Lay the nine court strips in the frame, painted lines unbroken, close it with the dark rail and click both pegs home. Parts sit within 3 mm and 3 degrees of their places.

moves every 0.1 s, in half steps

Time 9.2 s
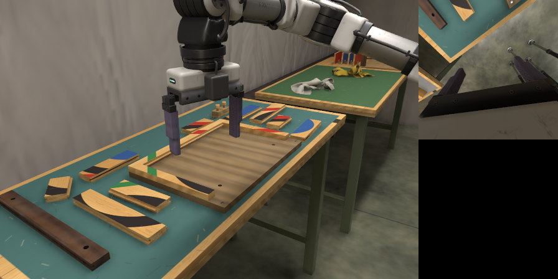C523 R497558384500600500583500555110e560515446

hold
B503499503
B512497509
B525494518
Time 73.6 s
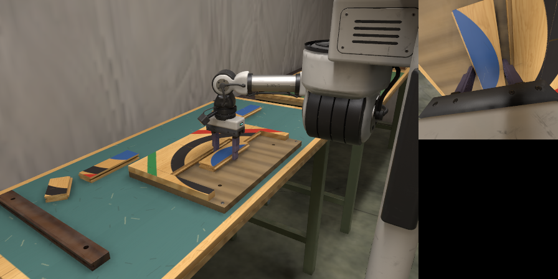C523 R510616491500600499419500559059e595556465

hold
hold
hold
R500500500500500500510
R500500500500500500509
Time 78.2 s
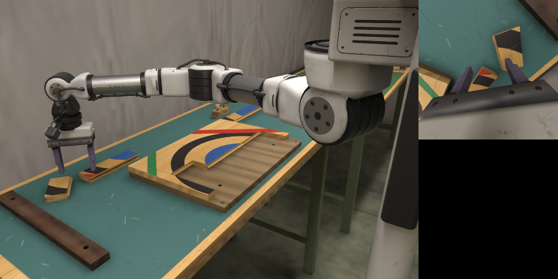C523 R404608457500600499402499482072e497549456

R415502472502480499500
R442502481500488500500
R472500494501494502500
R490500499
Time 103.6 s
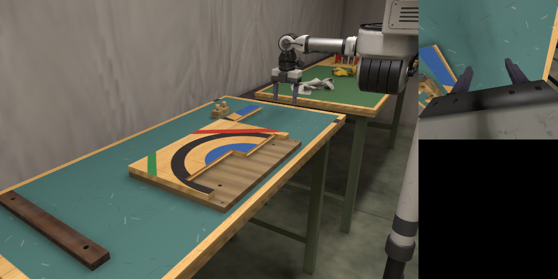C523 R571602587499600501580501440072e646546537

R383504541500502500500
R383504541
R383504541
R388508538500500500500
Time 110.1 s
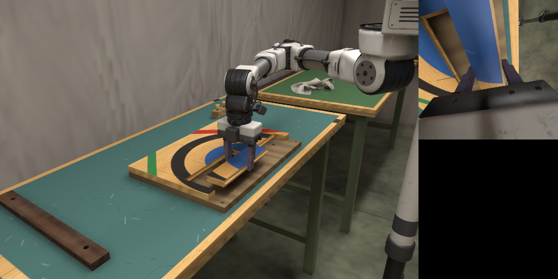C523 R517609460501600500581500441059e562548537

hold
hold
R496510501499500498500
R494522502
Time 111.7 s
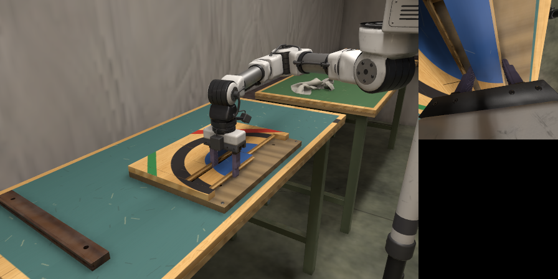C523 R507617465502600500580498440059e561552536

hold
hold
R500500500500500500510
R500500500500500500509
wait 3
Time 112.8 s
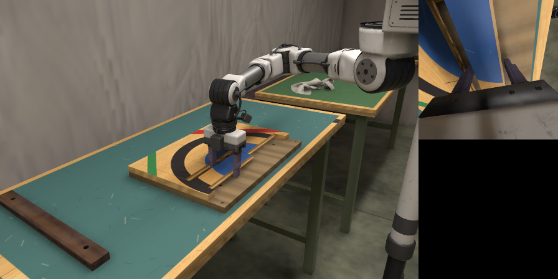C523 R507616465499600502580502440068e561551536

R503490501514498522500
R503488501518498524500
R501488502517500522500
R498492504514500517500
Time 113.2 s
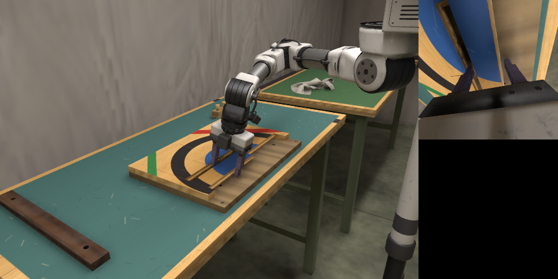C523 R508614466483598513579522442068e561547536

R491494508508500512500
R483498514
R478500517
R476500518
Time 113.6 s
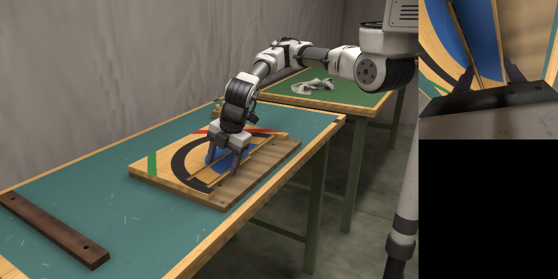C523 R504614468479597515578526443068e561546537

R481500515
R487500509
hold
R498498501
hold
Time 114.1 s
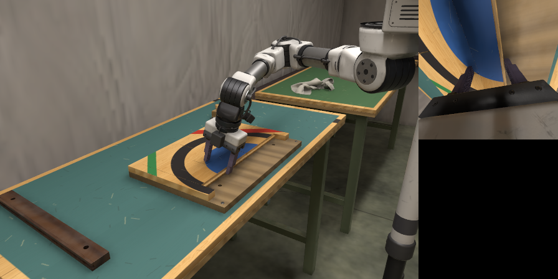C523 R502613470480597515578525443069e561545537

hold
R507498496
R513496491499500498500e499506498
R513490491497500495500
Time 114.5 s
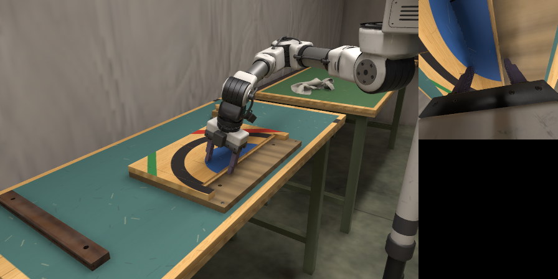C523 R504613469480597515578525443068e561546537

R510482493493500490500
R505474497490500485500
R504472495486500483500
R503476498487500484500
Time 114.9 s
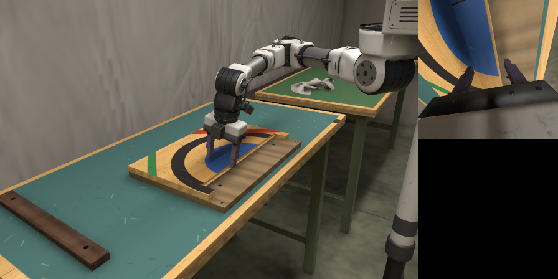C523 R505608468490599507580512441068e562545537

R503482498492500488500
hold
R502498499499500498500
R500500500
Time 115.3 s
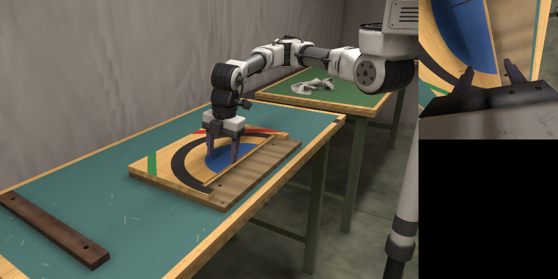C523 R505606468494600505580508441068e562545537

R500500500
hold
B501502500
B504508500
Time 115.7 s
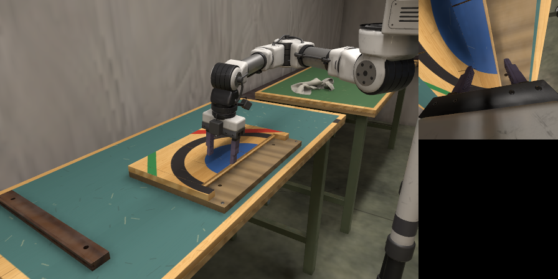C523 R505606467494600505580508441068e562545537

B509516500
B513524500
B517531500
B520536500
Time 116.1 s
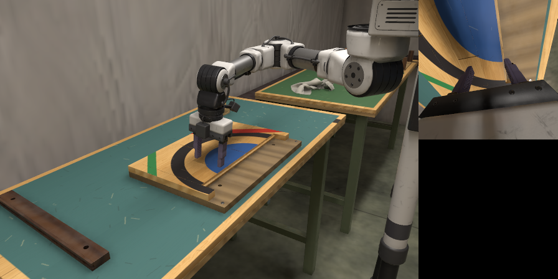C523 R495606462494600505580508441068e553545533

B522539499
B523541499
B523541499
B521538500
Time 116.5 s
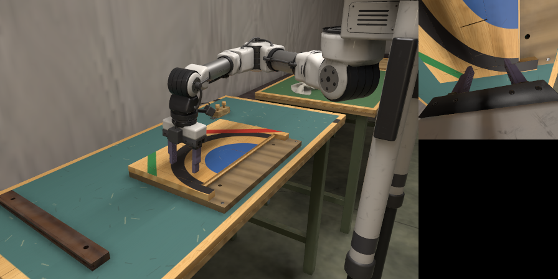C523 R477606455494600505580508441068e536545525

B518534500
B515528500
B511521500
B507512500
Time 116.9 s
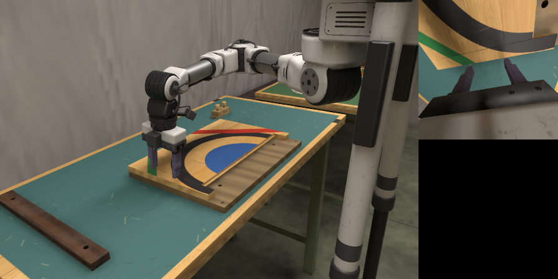C523 R466606449494600505580508441068e524545519

hold
hold
hold
hold
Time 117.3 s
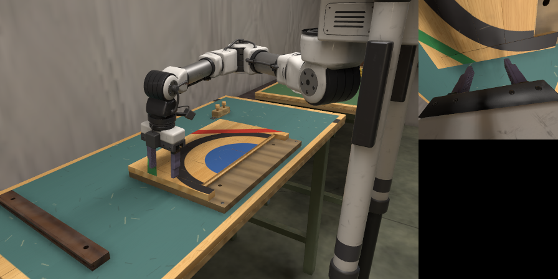C523 R466606450494600505580508441068e523545519

hold
hold
hold
R482500490500488500488
R459502477499472498500
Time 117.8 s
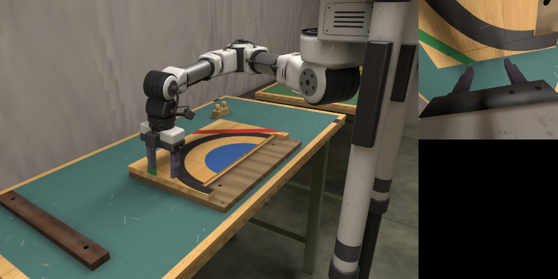C523 R465606449494600505582508443068e522545519

R428502459499452498500
R407504446498436497500
R393504439499426496500
R386504436499422496500
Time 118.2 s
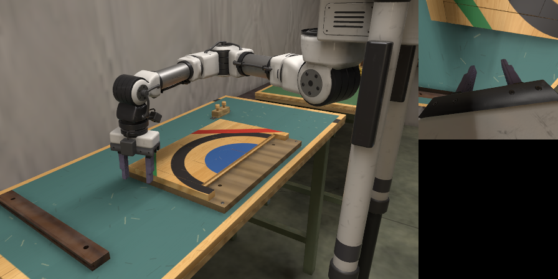C523 R448607439495600501598505480056e507545508

R385504434501422497500
R383504435501422497500
R386504436501420497500
R386504436501420497500
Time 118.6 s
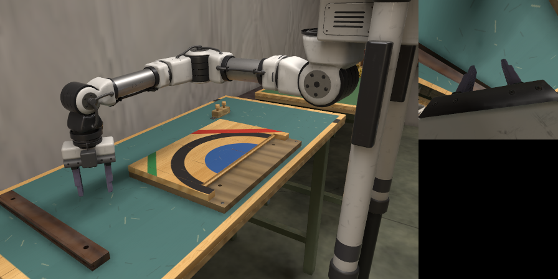C523 R425608427499600500594502534056e490545490

R388504439502424499500
R395504442502430499500
R418502456502444499500
R444502470501460502500
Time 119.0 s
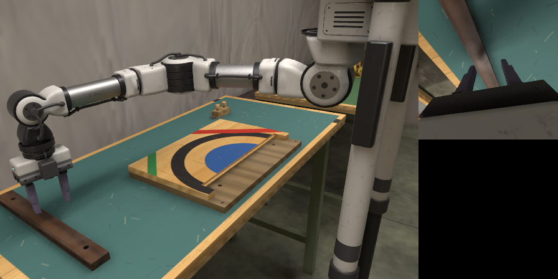C523 R405608415501600500568500573056e479546466

R471500485501480502500
hold
R498500501
hold
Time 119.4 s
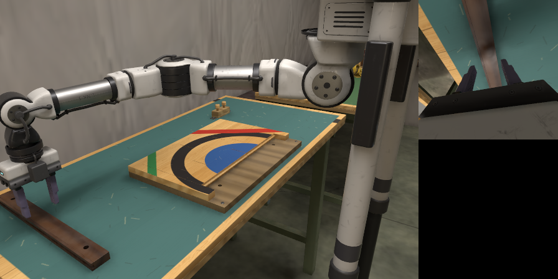C523 R401608413500600500561500579056e477546461

hold
R498518501
R499536503
R501548502
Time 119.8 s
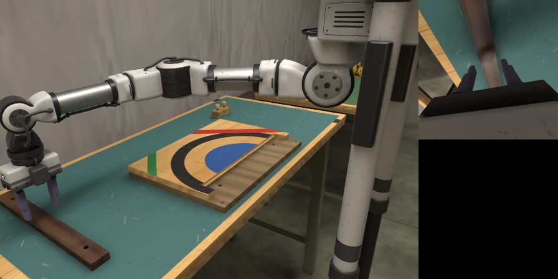C523 R401612414500600500561499579056e477548461

R501548502499500503500
R501542502
R498532501
R500518500
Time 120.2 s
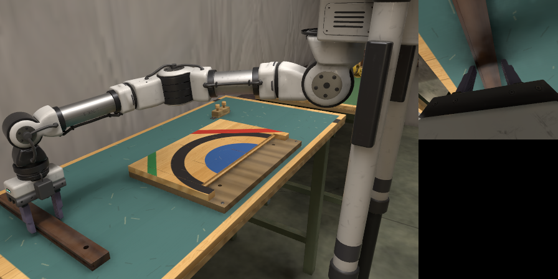C523 R401620414499600500561500579056e478552461

hold
R500500500
hold
hold
R500500500500500500460
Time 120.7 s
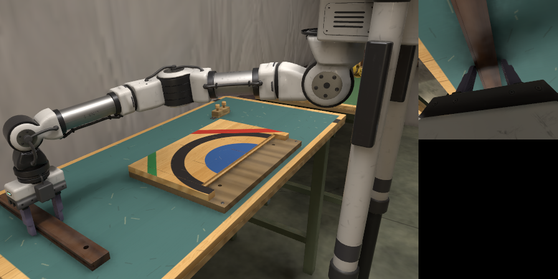C523 R401621414499600500561500579056e478552461

R500500500500500500460
R500500500500500500460
R500500500500500500460
R500500500500500500490
R500500500500500500490
R500492500500500500490
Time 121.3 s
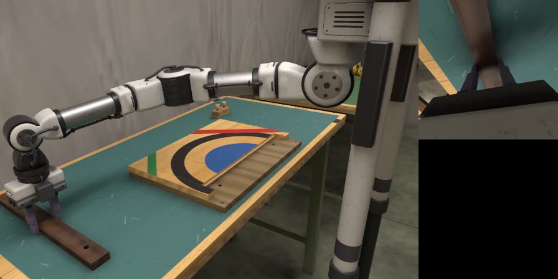C523 R401621414499600500561500579043e478552461

R500478500
R500454500
R500436500
R500432500
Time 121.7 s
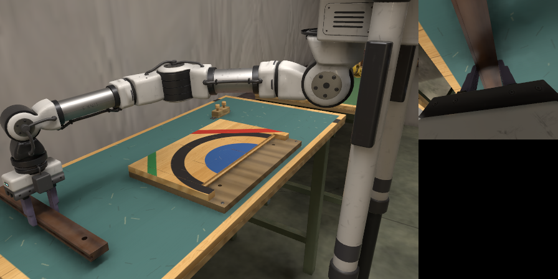C523 R401613414499600500561500579042e477549462

R500444500
R500464500
hold
hold
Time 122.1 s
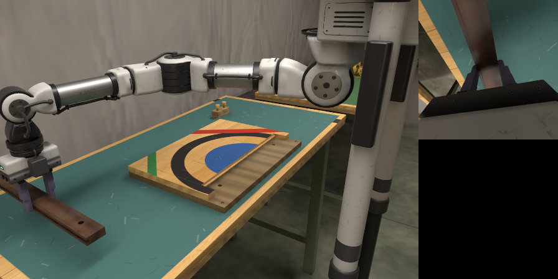C523 R401606414499600500561500579042e477545462

hold
hold
B499497500
B498493500
B497488500
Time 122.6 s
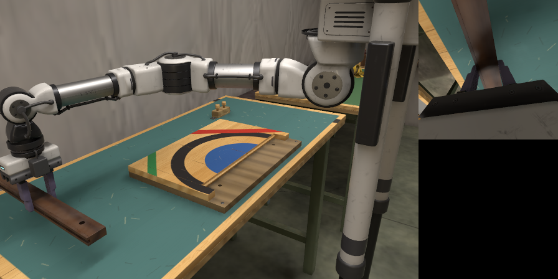C523 R402606414499600500561500579042e478545463

B497484500
B496479500
B495474500
B493470500
